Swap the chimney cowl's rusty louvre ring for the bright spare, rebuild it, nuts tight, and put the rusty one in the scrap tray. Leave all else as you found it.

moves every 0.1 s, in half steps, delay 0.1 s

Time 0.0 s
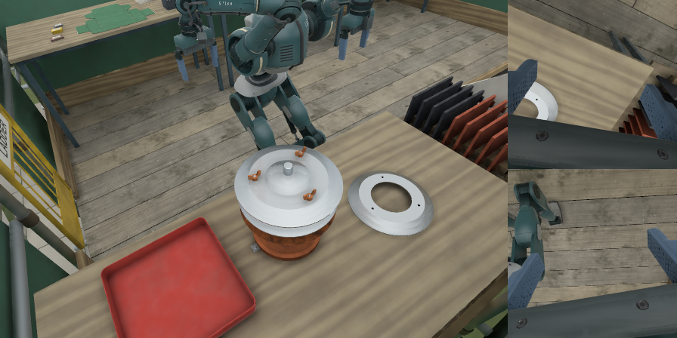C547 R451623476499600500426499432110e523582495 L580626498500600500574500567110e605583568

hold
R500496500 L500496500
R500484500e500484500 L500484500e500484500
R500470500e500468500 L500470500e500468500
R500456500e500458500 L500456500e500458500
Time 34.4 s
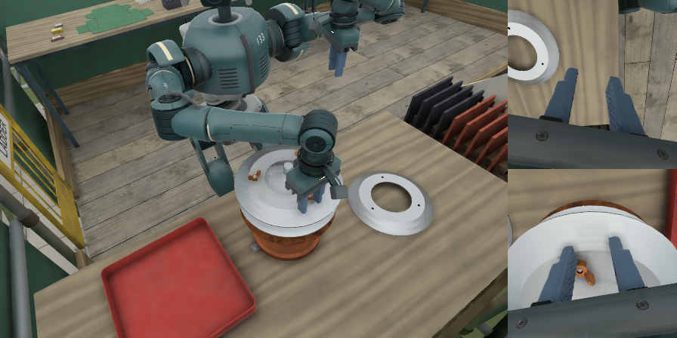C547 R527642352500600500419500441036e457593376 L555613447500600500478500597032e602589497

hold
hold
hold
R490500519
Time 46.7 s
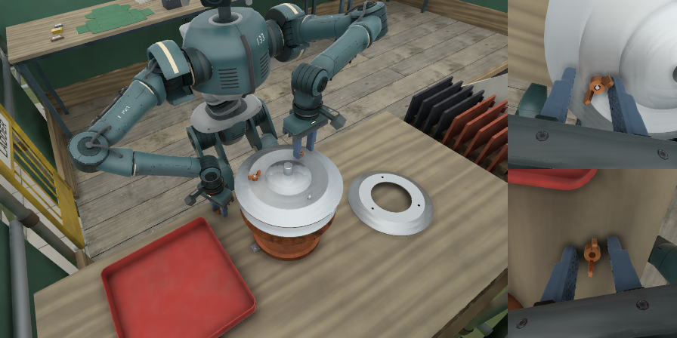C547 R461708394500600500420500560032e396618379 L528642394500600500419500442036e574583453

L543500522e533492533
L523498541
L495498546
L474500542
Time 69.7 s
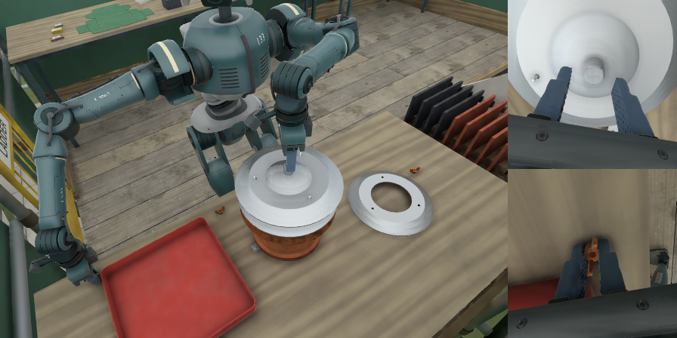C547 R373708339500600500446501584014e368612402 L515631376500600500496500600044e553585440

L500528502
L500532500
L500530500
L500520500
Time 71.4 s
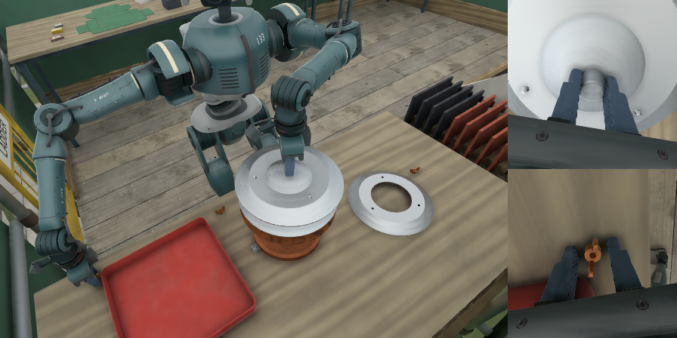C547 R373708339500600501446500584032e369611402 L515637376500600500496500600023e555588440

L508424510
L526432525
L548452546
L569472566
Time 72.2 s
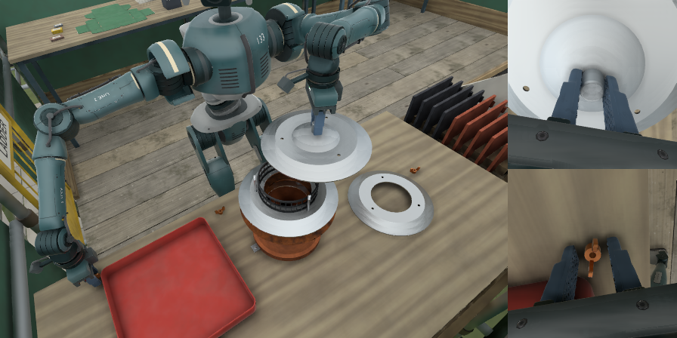C547 R373708339500600501446500584032e369611402 L536621395500600499496501600023e575579456

L581518578e572512583
L581522578e565520586
L579528578e559524588
L579530576
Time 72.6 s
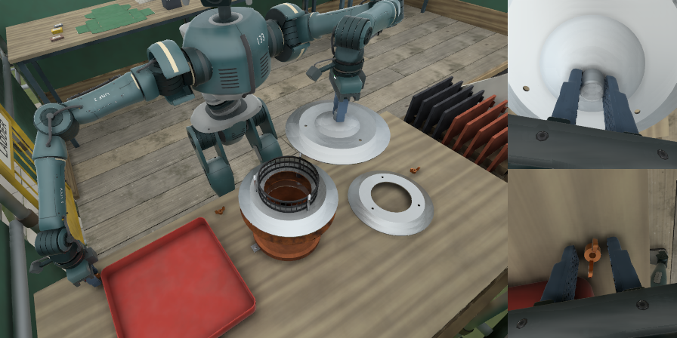C547 R373708339500600501446500584032e369612402 L553626412500600499496501600023e591582473

L577532576
L578534574
L578538574
L576540573
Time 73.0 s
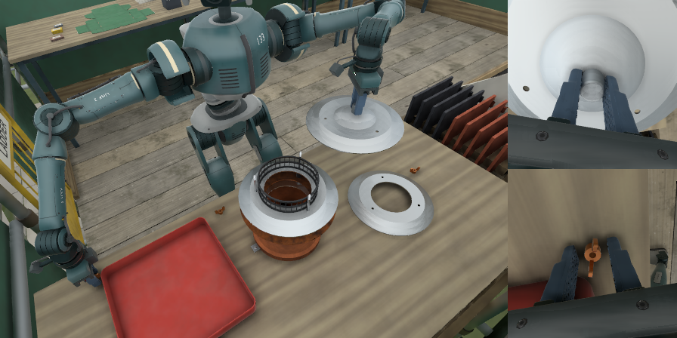C547 R373708339500600500446500584032e369612402 L570634428500600499496501600023e601590493

L574544571e513532594
L572546571e505530593
R500500500 L573550569e499532589
L571554568
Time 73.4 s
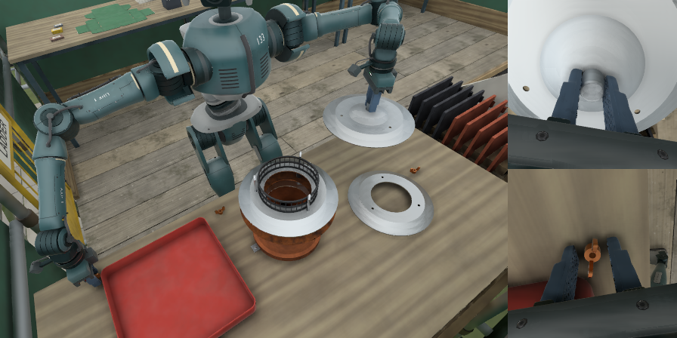C547 R373708339500600501446500584032e369612402 L586644443500600500496500600023e604597514

L569560566
L565564563500500498500
L562566561
L560570558
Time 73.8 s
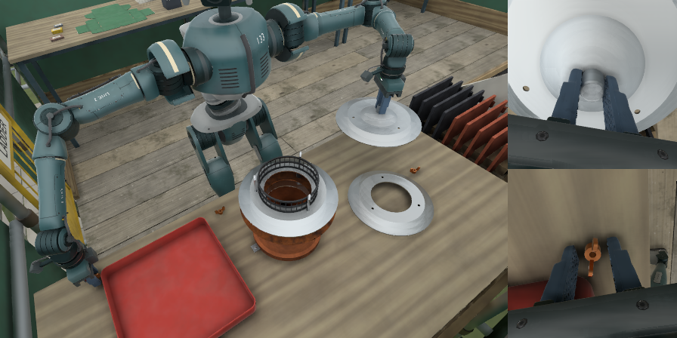C547 R373708339500600500446500584032e369611402 L601658457500600499496501600023e602604531

L555578553
L550584548
L543590541
L534596533
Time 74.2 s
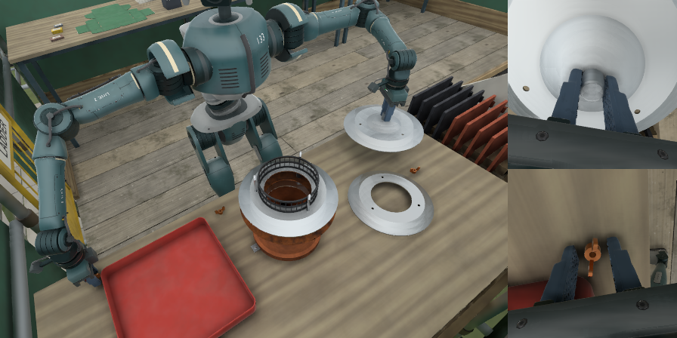C547 R373708339500600500446500584032e369611402 L612676468500600499496501600023e598609541

L522592523
L512580512
L504558503
L500536500
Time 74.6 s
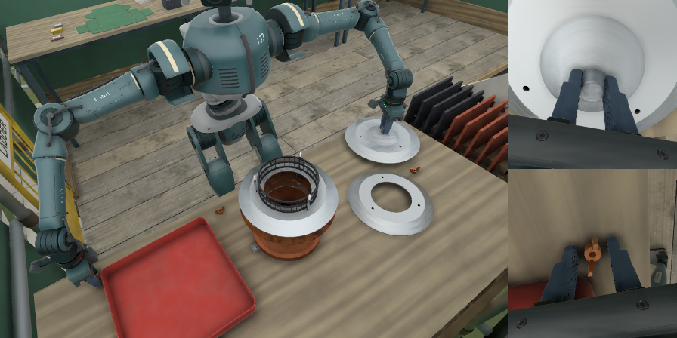C547 R373708339500600500446500584032e369611402 L617695472500600499496501600023e599611541

L498516500
L498506500500500500500
hold
hold
L498504500
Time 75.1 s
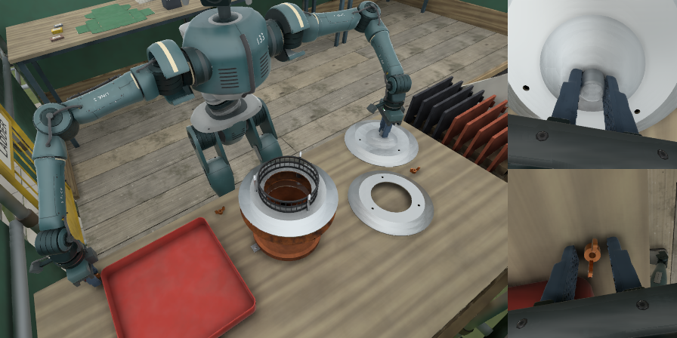C547 R373708339500600500446500584032e369611402 L617698472500600500496500600023e599612539

L498502500500500500521
hold
hold
hold
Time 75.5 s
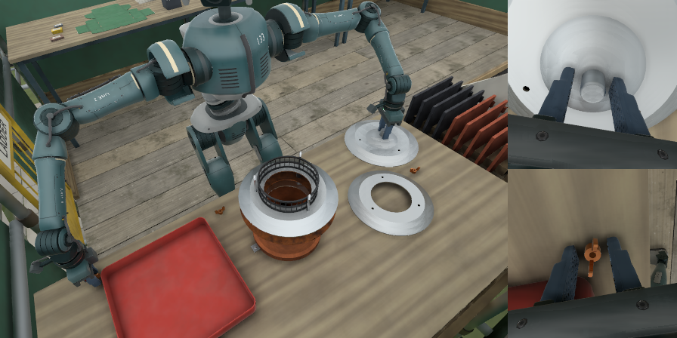C547 R373708339500600500446500584032e369611402 L616698472500600500496500600043e599612539

L500498500
L500488500
L500472500
L498452500500498500500
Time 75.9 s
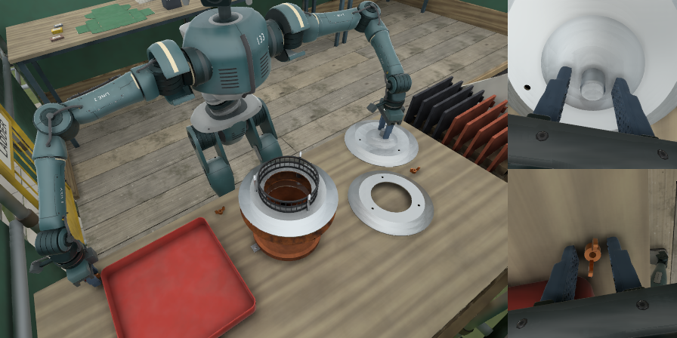C547 R373708339500600500446500584032e369611402 L616697472500600500496500600044e599612539

L493436493500496500540
L474428475500490500540
L455426457500486500540
Re500500502 L441430444500482500532e514486468
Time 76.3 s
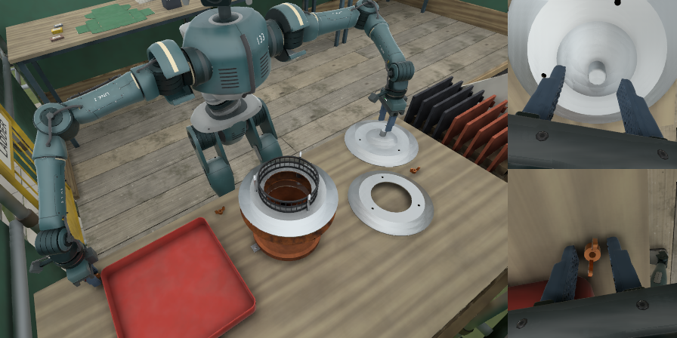C547 R373708339500600500446500584032e369611402 L613683469500600500490500600060e598610541

L435438437500482500500
L431444432500482502500
L427450431500482502500
L427454431500482502500
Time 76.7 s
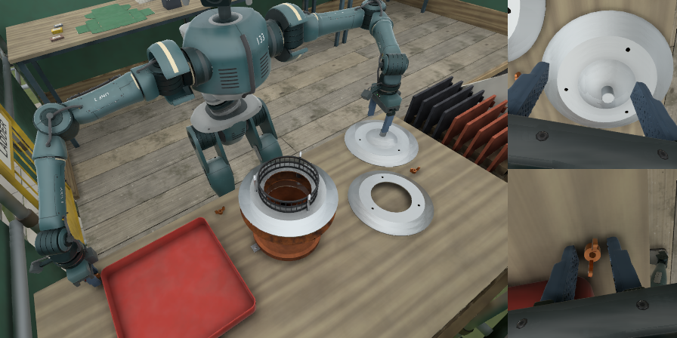C547 R373708339500600500446500584032e369612402 L599670455500600500477500597088e602607532

L426454431500482502500e513476419
L426456429500482500500
L426458429500482500500
L426460429500482502500
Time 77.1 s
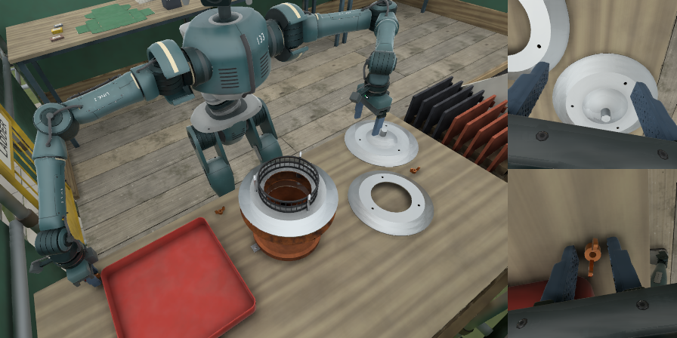C547 R373708339500600500446500584032e369611402 L583660440501600500465500594088e605603515

L426460429500482502500
L424462427500482502500e482468403
L424462427500482500500
L424464427498482500500
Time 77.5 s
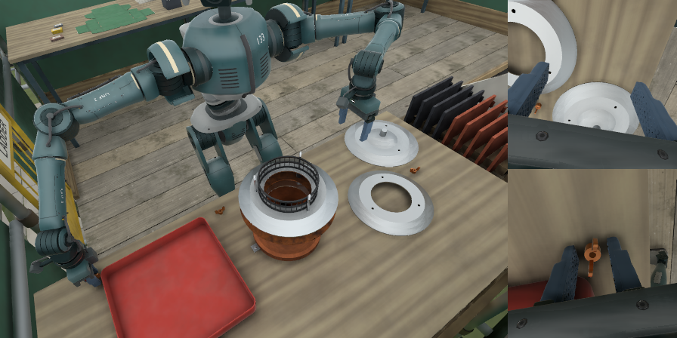C547 R373708339500600500446500584032e369612402 L567652425500600501452500588088e603597494

L424464427498482502500
L424466427500482502500
L422466426500482500500
L422468426500482500500
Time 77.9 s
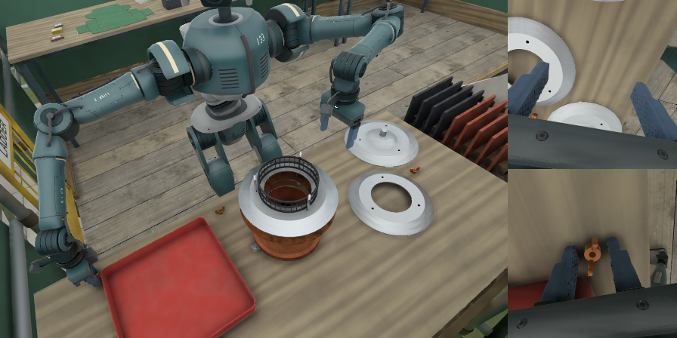C547 R373708339500600500446500584032e369612402 L550644409500600501441500581088e595592474

L424468427498482502500
L424470427498482502500e428476427
L424470427500482500500
L422472426500482500500
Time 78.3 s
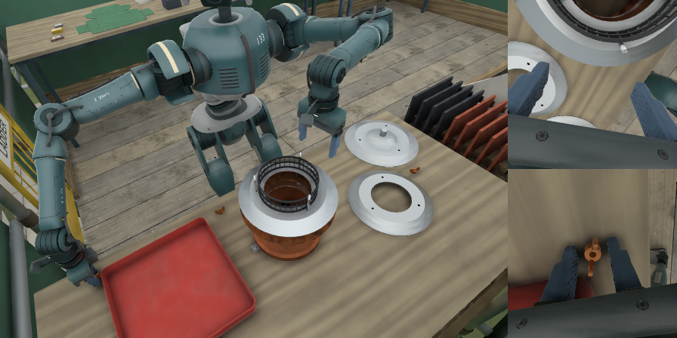C547 R373708339500600500446500584032e369612402 L534637394500600500430500572088e580587457

L424476429500484500500
L435480437498486500500
L447486447498488500500
L468498465498492500500
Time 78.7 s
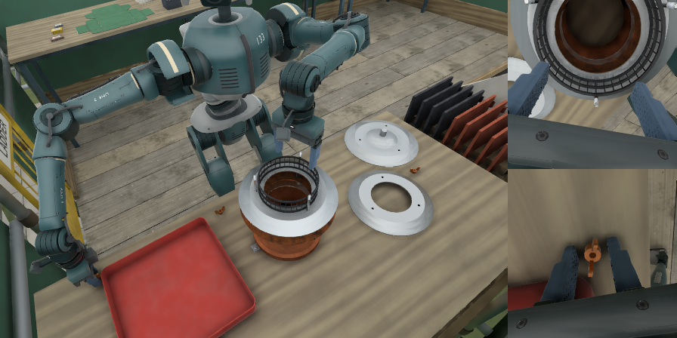C547 R373708339500600500446500584032e369611402 L518632379500600501422500563088e561585444

L485508483498496500500
hold
hold
hold
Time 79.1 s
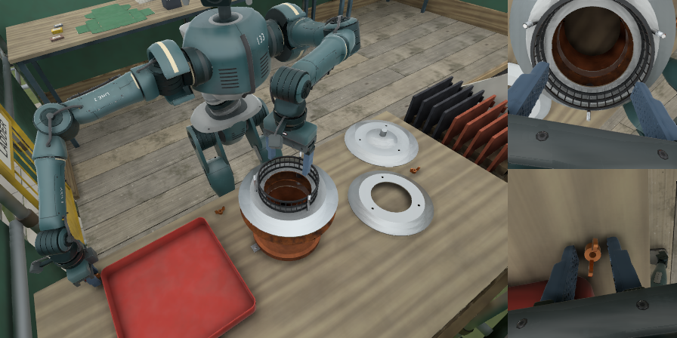C547 R373708339500600500446500584032e369611402 L515633376500600500421500561088e554586440

hold
hold
L502500502
hold
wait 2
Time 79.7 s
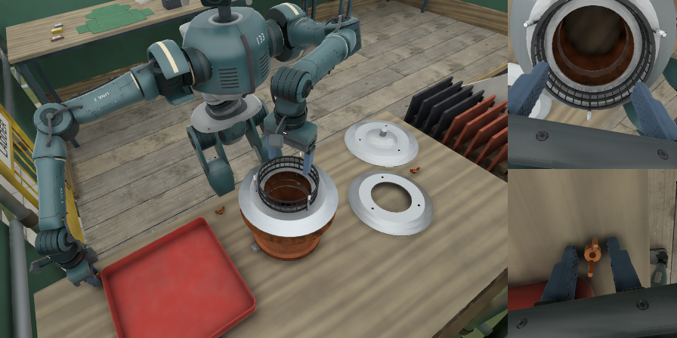C547 R373708339500600500446500584032e369611402 L515633376500600500421500561088e555586441

L498514500
L498534498500502500500
L498562498
L498584498
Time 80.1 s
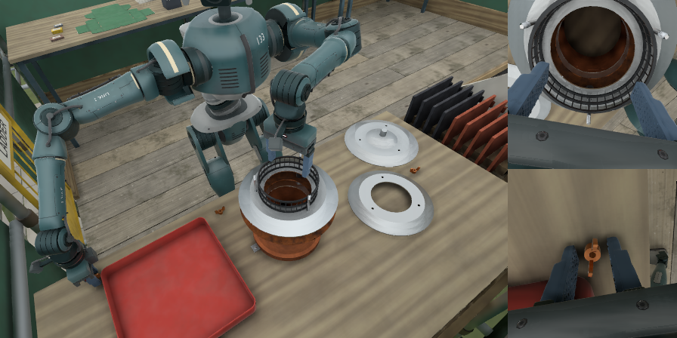C547 R373708339500600500446500584032e369611402 L515636376500600500421500561088e555587440

L500592500
L500584500
L500562500
L500540500
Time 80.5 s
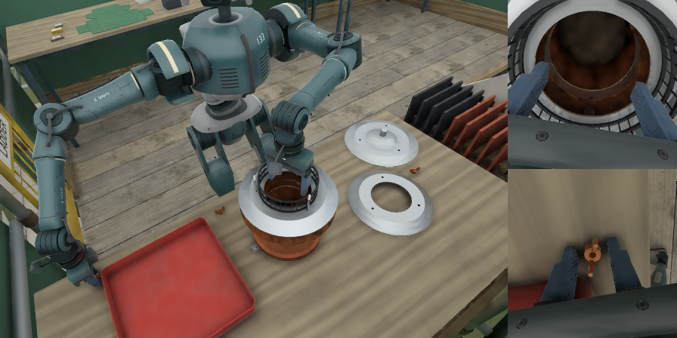C547 R373708339500600500446500584032e369611402 L515654376500600500421500562088e557596439

L500518500
hold
hold
L500498500500500500522
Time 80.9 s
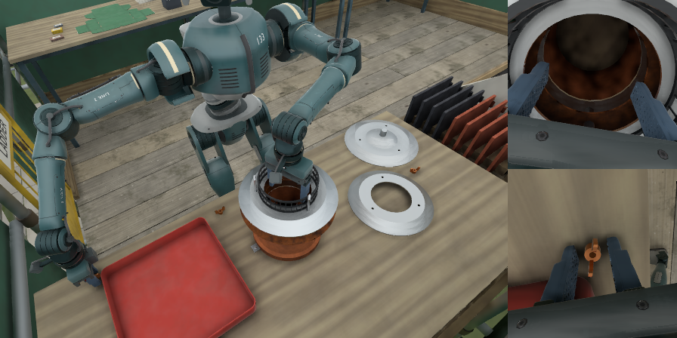C547 R373708339500600500446500584032e369611402 L515660376500600500421500562088e557599438

hold
hold
L500500502
hold
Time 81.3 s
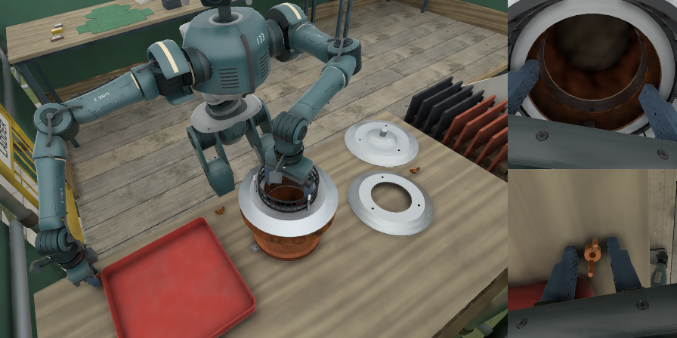C547 R373708339500600500446500584032e369611402 L515660376500600500421500562107e557599439

hold
hold
L500500500
R500498500 L500498500
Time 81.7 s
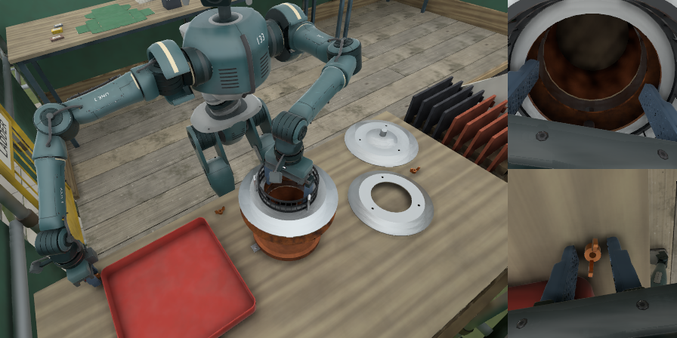C547 R373708339500600500446500584032e369611402 L515660376500600500421500562107e557598439

R500488500 L500490500
R500474500 L500478500
R504452501 L500458500
R510434502 L500440500
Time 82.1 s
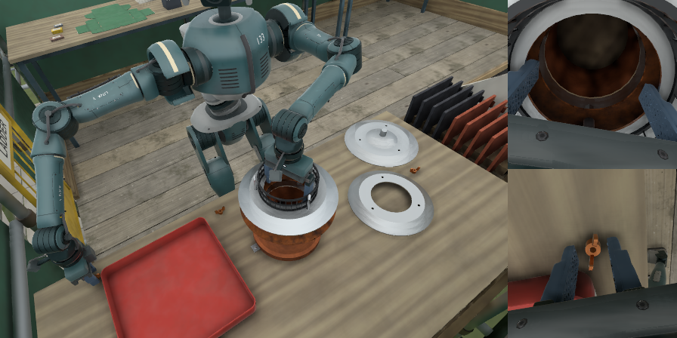C547 R373704339500600501445500584032e368611403 L515657376500600500421500562107e557598439

R532424504 L500424500
R555422508e487500528 L500414500
R575426510e492504519 L500412500
R584432510 L501418506
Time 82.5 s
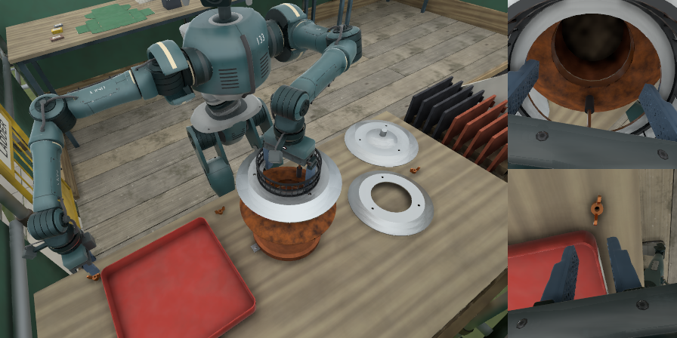C547 R382688340500600500446500584032e364610409 L515641376500600500421500562107e556591440

R590438509500500500500 L508430520
R593442512 L519440538
R595444512 L531454561
R595448512 L538466580
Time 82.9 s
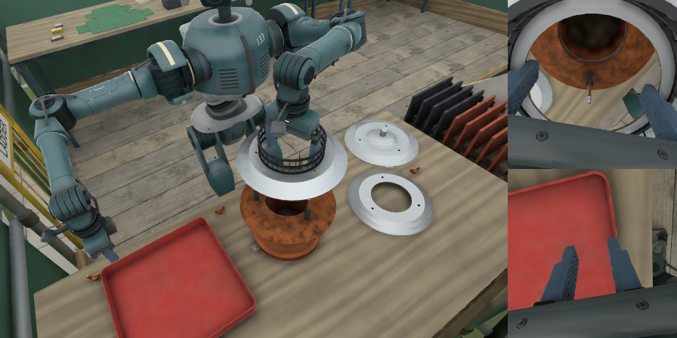C547 R401675342500600500446500584032e364610409 L518627382500600500421501562107e558583443

R597450512 L543480594e583478565
R597450512 L546492600e584488571
R597452512 L546506600e580498574
R597454512 L548518601e575508575
